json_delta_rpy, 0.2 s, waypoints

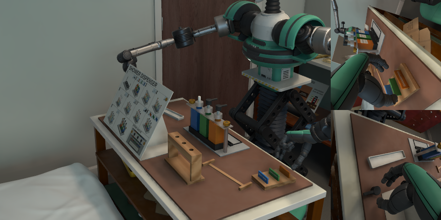R 568 -249 885, 19 0 -98, -72 68 -14, 34, tips 15 22 124, 24 71 126, 7 72 125, -10 41 66, -21 39 60. L 366 522 899, 56 -5 -83, 9 100 0, 63, tips 15 -8 124, 24 -86 125, 7 -86 125, -10 -40 66, -21 -39 59. Base. Camera 1292 1424 1627, -42 -82 -40, -89 46 -1

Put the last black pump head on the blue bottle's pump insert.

{"right": {"position": {"x": 0.2, "y": 0.1, "z": -13.6}, "grip": 0.37, "thumb": {"thumb_x": -0.1, "thumb_y": 0.1, "thumb_z": 0.0}, "index": {"index_x": -0.5, "index_y": -0.4, "index_z": 0.0}, "middle": {"middle_x": -0.7, "middle_y": 0.3, "middle_z": 0.0}, "ring": {"ring_x": 0.0, "ring_y": 0.1, "ring_z": -0.5}, "little": {"little_x": 0.3, "little_y": -0.1, "little_z": -0.1}}, "left": {"position": {"x": 0.0, "y": -0.1, "z": 0.0}, "rotation": {"roll": -0.1, "pitch": 0.2, "yaw": 0.3}, "grip": 0.65, "thumb": {"thumb_x": 0.0, "thumb_y": 0.2, "thumb_z": 0.0}, "index": {"index_x": 0.0, "index_y": -0.2, "index_z": 0.0}, "middle": {"middle_x": 0.0, "middle_y": -0.2, "middle_z": 0.0}, "ring": {"ring_x": 0.0, "ring_y": 0.0, "ring_z": -1.7}, "little": {"little_x": 0.3, "little_y": 0.1, "little_z": -0.6}}, "base": {"forward": 0.1, "left": 0.4, "turn_left": 0.0}}
